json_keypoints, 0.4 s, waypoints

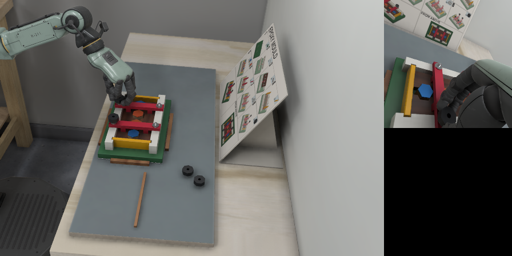R 506 -55 101, 1 1 -100, 86 -51 0, 18, tips 9 36 147, 32 69 149, 10 77 150, -13 50 69. Base. Camera 681 -1147 892, 4 77 -64, 100 0 7
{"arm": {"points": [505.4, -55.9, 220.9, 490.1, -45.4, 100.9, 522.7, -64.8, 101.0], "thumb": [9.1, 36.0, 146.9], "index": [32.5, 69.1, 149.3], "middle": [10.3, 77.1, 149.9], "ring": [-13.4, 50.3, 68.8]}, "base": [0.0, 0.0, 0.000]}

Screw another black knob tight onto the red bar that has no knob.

{"arm": {"points": [504.0, -56.9, 221.8, 498.7, -47.7, 101.8, 510.7, -66.1, 101.9], "thumb": [33.6, 76.3, 129.8], "index": [27.2, 52.0, 141.1], "middle": [6.5, 51.4, 137.9], "ring": [-13.4, 51.3, 66.8]}, "base": [-0.1, 0.0, 0.000]}
